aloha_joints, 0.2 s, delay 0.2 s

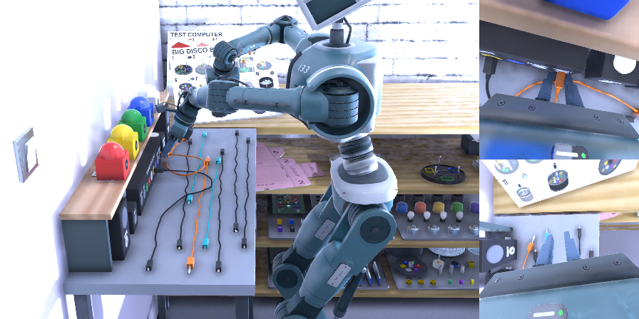R joints 121 76 -122 127 -110 103 -53, 366 -416 155, 10 -51 -86, -98 -19 0, 21. L joints 89 -20 -111 55 69 -67 84, 539 -165 45, 50 -1 -86, -1 -100 0, 23. Torso joints 400. Base. Camera 270 1647 780, 1 -92 -39, -100 -1 -1
[1.546, -0.346, -1.933, 0.968, 1.202, -1.163, 1.473, 0.21, 2.110, 1.319, -2.133, 2.222, -1.921, 1.797, -0.925, 0.19, 0.400, 0.000, 0.000, 0.000]

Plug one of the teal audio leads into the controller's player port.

[1.593, -0.330, -1.923, 1.046, 1.219, -1.197, 1.523, 0.21, 2.106, 1.320, -2.136, 2.223, -1.925, 1.793, -0.922, 0.19, 0.402, 0.000, 0.000, 0.000]
